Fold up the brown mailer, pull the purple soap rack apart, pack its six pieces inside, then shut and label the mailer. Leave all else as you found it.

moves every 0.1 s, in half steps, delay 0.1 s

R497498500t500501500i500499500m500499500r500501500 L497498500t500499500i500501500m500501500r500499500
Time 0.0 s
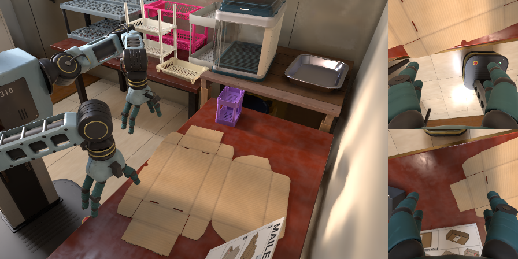C538 R452641365500600500564500577112t519434631i519566631m481566631r481434631e378600348 L458645448500600500437500422112t519566631i519434631m481434631r481566631e435600520

R475496486t500505500i500495500m500495500r500505500 L499496493t500495500i500505500m500505500r500495500
R441494463 L503494480t500495500i500505500r500495500
R408492442t500504500i500496500m500496500r500504500 L503490469t500495500i500505500m500505500r500495500
R393490429t500504500i500496500m500496500r500504500e416504387 L504490462t500495500i500505500m500505500r500495500
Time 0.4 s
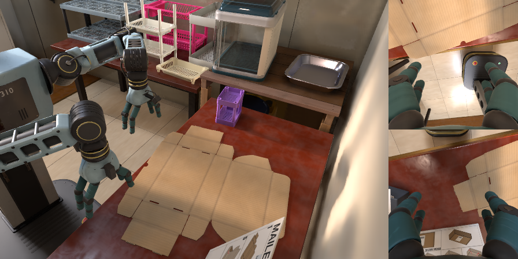C538 R447641362500600499563500577107t519439631i519561631m481561631r481439631e376601343 L458644446500600499437499422107t519561631i519438631m481438631r481562631e437602519

R387490426t500504500i500496500m500496500r500504500e406492396 L504488462t500495500i500505500m500505500r500495500
R387488429t500504500i500496500m500496500r500504500e400478411 L504490462t500496500i500504500m500504500r500496500e543562444
R408492445t500504500i500496500m500496500r500504500e417476436 L503492469t500496500i500504500m500504500r500496500e531540455
R442494467t500504500i500496500m500496500r500504500 Lt500496500i500504500m500504500r500496500
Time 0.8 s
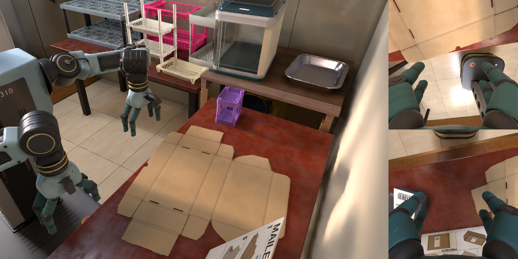C538 R427639349501600499563500577095t519445631i519556632m481556632r481444632e356599322 L459643439499600499437499422094t519555631i519445631m481444631r481555631e446616509

Rt500504500i500496500m500496500r500504500 Lt500496500i500504500m500504500r500496500
Rt500504500i500496500m500496500r500504500 Lt500496500i500504500m500504500r500496500
Rt500504500i500496500m500496500r500504500 Lt500496500i500504500m500504500r500496500
Rt500504500i500496500m500496500r500504500 Lt500496500i500504500m500504500r500496500
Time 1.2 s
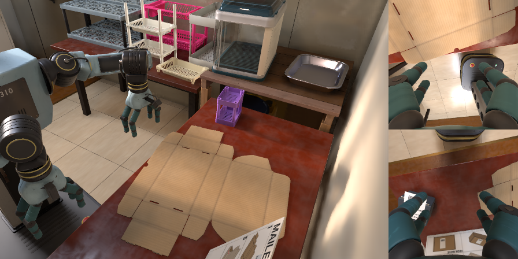C538 R424639347500600500564500577086t519450631i519551631m481551631r481449632e354598320 L460643438500600500437500422084t519550631i519449631m481449631r481551631e447617508

Rt500504500i500496500m500496500r500504500 Lt500496500i500504500m500504500r500496500
Rt500504500i500496500m500496500r500504500 Lt500495500i500504500m500504500r500496500
R496498499t500504500i500496500m500496500r500504500 L497498500t500495500i500504500m500505500r500496500
Rt500504500i500496500m500496500r500504500 Lt500495500i500504500r500496500
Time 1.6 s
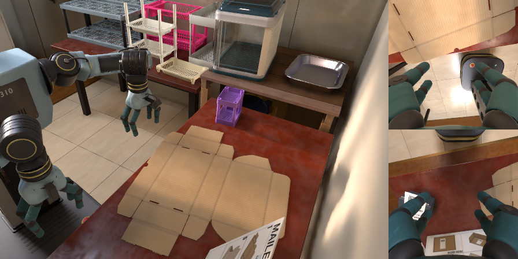C538 R424639347500600500564500577077t519455631i519547631m481547631r481453631e354598320 L460642438500600500437500422074t519544631i519453631m481454631r481547631e447617508

Rt500504500i500496500m500496500r500504500 Lt500495500i500505500m500505500r500496500
Rt500504500i500496500m500496500r500504500 L496498501t500495500i500505500m500505500r500495500
Rt500504500i500496500m500496500r500504500 Lt500495500i500505500m500505500r500495500
Rt500504500i500496500m500496500r500504500 Lt500495500i500505500m500505500r500495500
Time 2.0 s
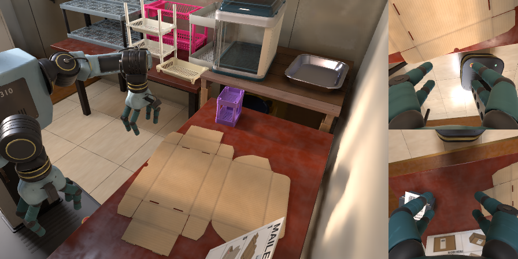C538 R424639347500600500564500577067t519460631i519543631m481543631r481457631e353598320 L459642438500600500437500422063t519538631i519459631m481459631r481541631e447617508

Rt500505500i500496500m500496500r500504500 L497498500t500495500i500505500m500505500r500495500
Rt500505500i500496500m500496500r500504500 Lt500495500i500505500m500505500r500495500
Rt500505500i500496500m500496500r500504500 Lt500495500i500505500m500505500r500495500
R497498500t500505500i500495500m500495500r500505500 Lt500495500i500505500m500505500r500495500
